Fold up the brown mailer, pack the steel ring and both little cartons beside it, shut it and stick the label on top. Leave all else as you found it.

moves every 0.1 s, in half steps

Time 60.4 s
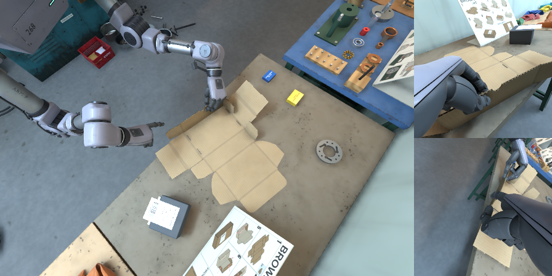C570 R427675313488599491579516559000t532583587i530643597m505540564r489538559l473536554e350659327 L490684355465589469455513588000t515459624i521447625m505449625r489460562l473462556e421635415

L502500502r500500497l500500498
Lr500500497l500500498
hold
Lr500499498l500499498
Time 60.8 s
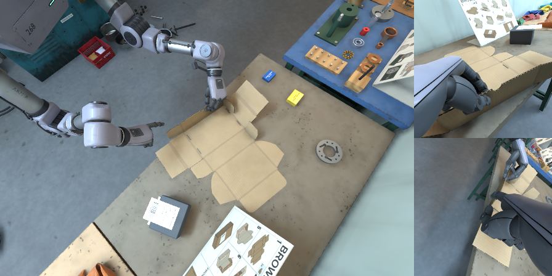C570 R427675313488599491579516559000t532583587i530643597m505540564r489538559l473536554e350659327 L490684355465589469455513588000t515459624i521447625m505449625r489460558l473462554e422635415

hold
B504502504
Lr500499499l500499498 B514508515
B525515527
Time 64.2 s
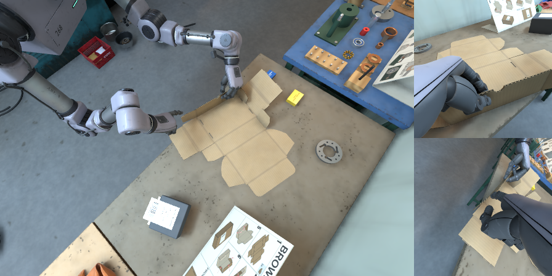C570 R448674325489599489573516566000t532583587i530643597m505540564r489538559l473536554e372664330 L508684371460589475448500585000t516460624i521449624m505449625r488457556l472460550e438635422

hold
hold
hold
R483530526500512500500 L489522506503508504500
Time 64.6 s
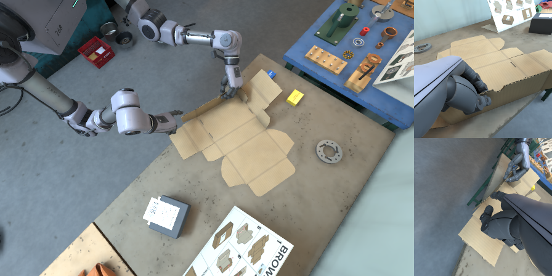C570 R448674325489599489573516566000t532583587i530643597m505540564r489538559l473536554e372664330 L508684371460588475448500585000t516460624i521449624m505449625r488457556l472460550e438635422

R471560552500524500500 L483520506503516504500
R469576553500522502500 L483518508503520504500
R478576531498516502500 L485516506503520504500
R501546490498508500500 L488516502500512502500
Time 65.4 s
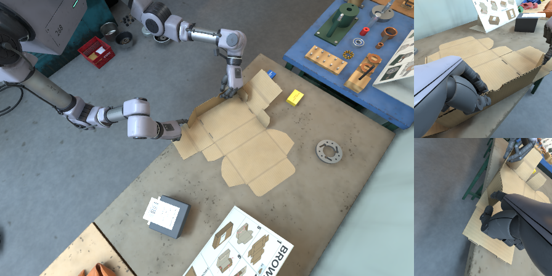C570 R450691325486599491583516554000t532583587i530643597m505540564r489538559l473536554e366666338 L507684372456588482461499592000t515460624i521448625m505449625r488457556l472460550e444629423

R549500473
R555500489500504498500
R555502507i500500501
R552502525500504500500
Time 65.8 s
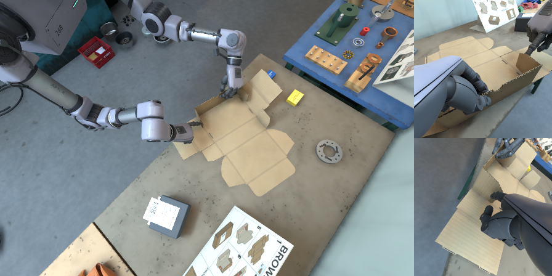C570 R463691323487599492584516552000t532583587i530643598m505540564r489538559l473536554e378664336 L507684372456588482461499592000t515460624i521448625m505449625r488457556l472460550e444629423

R543500537
R535500548i500501498
R525502553i501504494
R519502552500486500500
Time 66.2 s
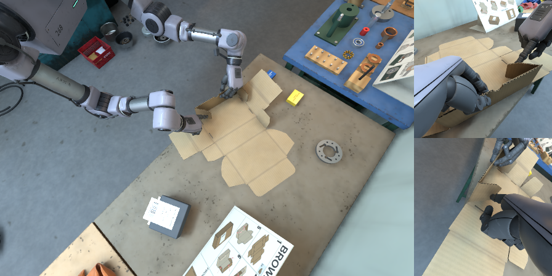C570 R471691333486599492584516552000t532583587i530642599m505540564r489538559l473536554e386662348 L507684372456588482461499592000t515460624i521448625m505449625r488457556l472460550e444629423

R518494544500476500500
R517458518500482500500i501505494
R510426487500496500500i501505494
R500432454500502500500i501505494
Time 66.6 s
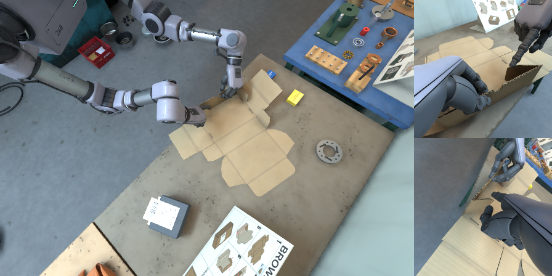C570 R475680335488599490578516560000t532583587i531647593m505540564r489538559l473536554e394659351 L507684372456588482461499592000t515460624i521448625m505449625r488457556l472460550e444629423

R488462427500504500500i500503495
R478486410500504500500i500499501
R475496400500506500500
R472500397500506502500
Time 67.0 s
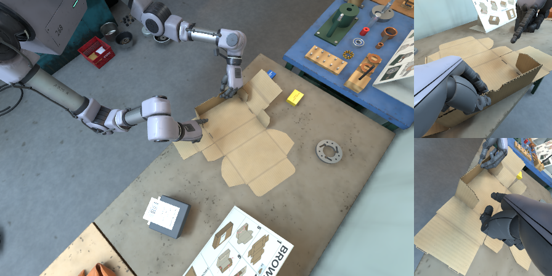C570 R472677318488599490580516558000t532583587i530645596m505540564r489538559l473536554e391659330 L507684372456588482461499592000t515460624i521448625m505449625r488457556l472460550e444629423

R472502397502506502500
R472502399
R475504400500504500500i500502497 L488512500
R483524416 L490492499
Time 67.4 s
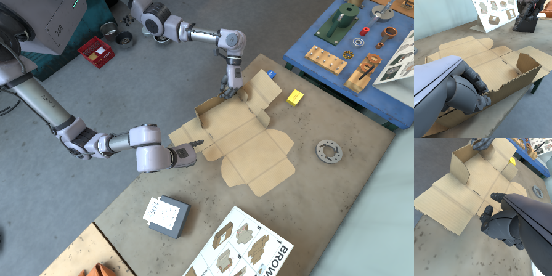C570 R466677293486599491582516555000t532583587i530644597m505540564r489538559l473536554e382653305 L506684372456588482461499592000t515460624i521448625m505449625r488457556l472460550e443629423

R490546429 L492468497
R495558436 L500448498
R502558441 L504442497t505462478m500517489
R510566466 L504440497
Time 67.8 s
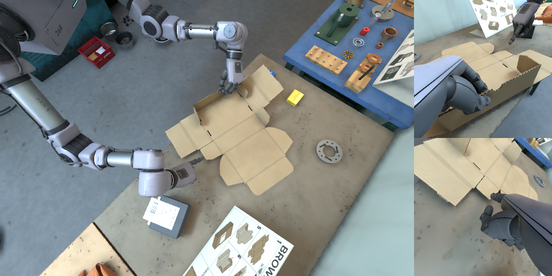C570 R466690280486599492582516555000t532583587i530644597m505540564r489538559l473536554e380650297 L506674371456588483461499592000t515460624i521447625m505450625r488457556l472460550e442630422

R516572498 L502446498
R531550524 L502466500
R545518534
R549500534
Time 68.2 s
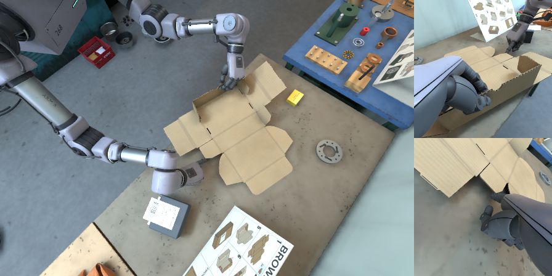C570 R473698284486599492582516555000t532583587i530643597m505540564r489538559l473536554e387652304 L506668371456588483461498592000t515460624i521447625m505450625r488457556l472460550e442629421

R545500532 L500504498
R527498523i501505494 L498524500
R512496511i501505494 L496546501
R501496504 L494560501t505463479i498520489m500517490
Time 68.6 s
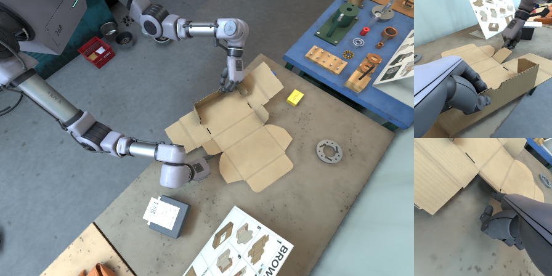C570 R478698288486599491582516555000t532583587i531646594m505540564r489538559l473536554e393652309 L506674372455588483461498592000t515459624i521446625m505450625r488457556l472460550e442629421

R498496502i501504494 L496560501
R500496502i501504493 L498558502
R502496500i500503495 L499554504
Ri500499501 L498534502
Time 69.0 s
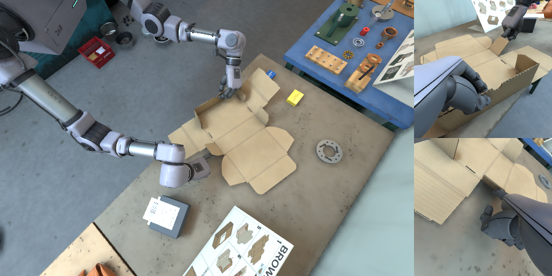C570 R478697288486599491582516555000t532583587i531649589m505540564r489538559l473536554e393652309 L505684372455588482461499592000t515460624i521447625m505450625r488457556l472460550e443629423

R500498500i499492510 L498516502
Ri499489513 L497516504502500500500
Ri499489512 Li499518491m500518489
Ri499492509
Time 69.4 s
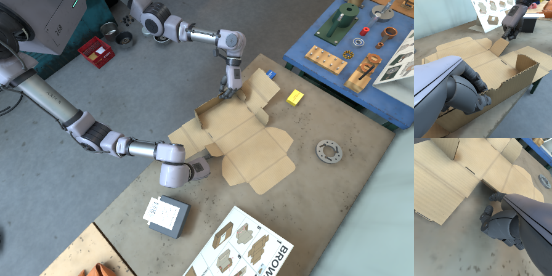C570 R478697288487599491582516555000t532583587i529637603m505540564r489538559l473536554e393652309 L506684371456588482461499592000t516460624i521447624m505450625r488457556l472460550e443629422

Ri500499502
Ri501506495
R498500502i501511488
hold
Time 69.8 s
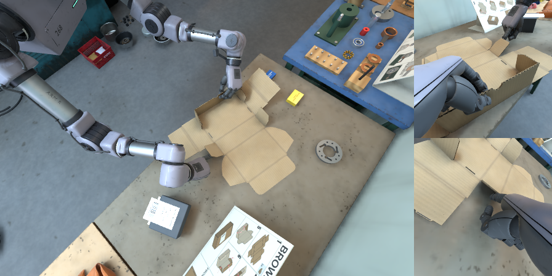C570 R478697288487599491582516555000t532583587i530643598m505540564r489538559l473536554e393652309 L506684371456588482462499592000t516460624i521447624m505450625r488457556l472460550e443629422

hold
Ri501504494
Ri501504494
Ri501504493
